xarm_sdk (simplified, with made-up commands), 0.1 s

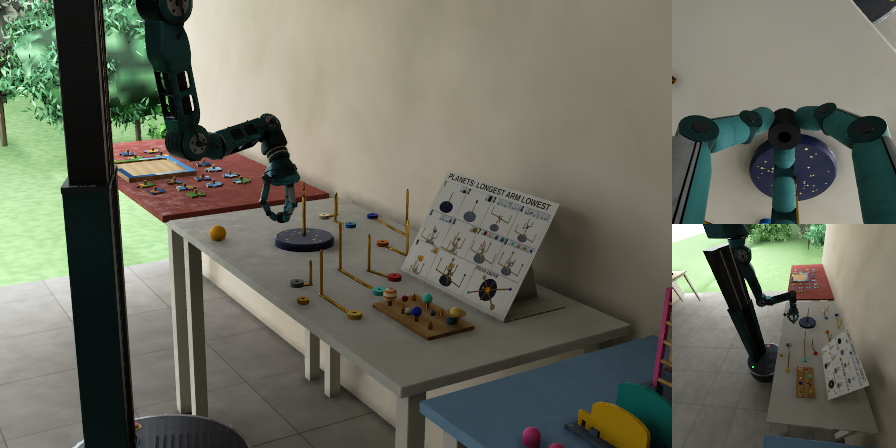R 363 128 138, 0 0 -100, -50 87 0, 20, tips 0 -18 152, 16 9 151, -16 9 151. Base. Camera 161 -2124 769, 15 95 -28, 99 -15 0
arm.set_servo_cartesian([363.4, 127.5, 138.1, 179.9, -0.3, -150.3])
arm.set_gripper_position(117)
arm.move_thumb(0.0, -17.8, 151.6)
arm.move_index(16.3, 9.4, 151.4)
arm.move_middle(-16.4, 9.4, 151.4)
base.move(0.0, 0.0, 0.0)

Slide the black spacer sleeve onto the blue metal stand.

arm.set_servo_cartesian([382.9, 167.8, 168.8, 179.8, -0.1, -135.8])
arm.set_gripper_position(34)
arm.move_thumb(0.0, -9.4, 147.9)
arm.move_index(4.6, 2.2, 144.9)
arm.move_middle(-4.7, 2.2, 144.9)
